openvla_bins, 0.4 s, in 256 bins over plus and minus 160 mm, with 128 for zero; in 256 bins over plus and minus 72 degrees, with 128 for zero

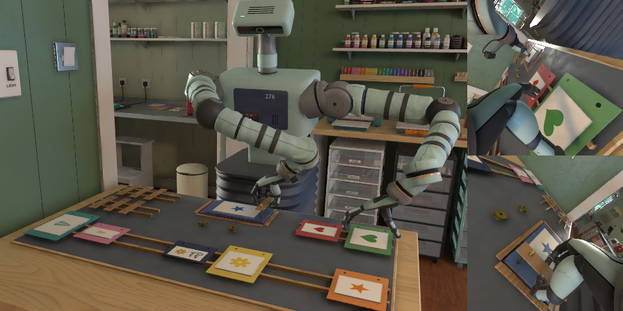R 92 150 1224, -5 96 27, -92 -15 35, 11, tips 15 23 90, 15 55 91, 5 38 54. L 355 201 1074, -7 98 18, 93 13 -36, 81, tips 13 25 94, 18 -104 95, 3 -105 96. Base. Camera 1267, 2 -97 -24

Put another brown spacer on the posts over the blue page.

128 136 130 128 128 128 0 128 128 128 128 128 128 128 128 128 128 128 128 128 128 128 255 128 128 128 128 128 128 128 128 128 128 128 128
